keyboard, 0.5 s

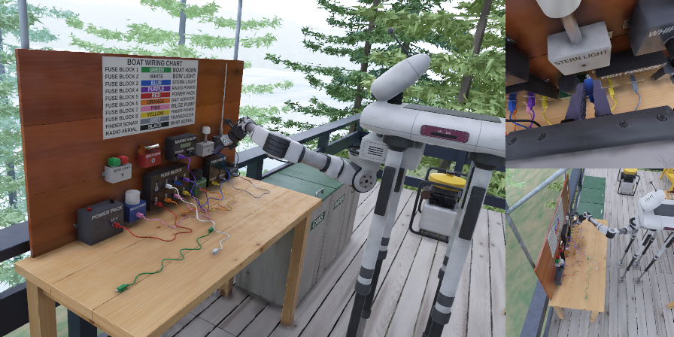R -124 498 1818, -60 71 36, 51 0 86, 13. Base. Camera 732, 3 30 95, 99 -11 0

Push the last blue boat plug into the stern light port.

> a17 f1 w6 x13
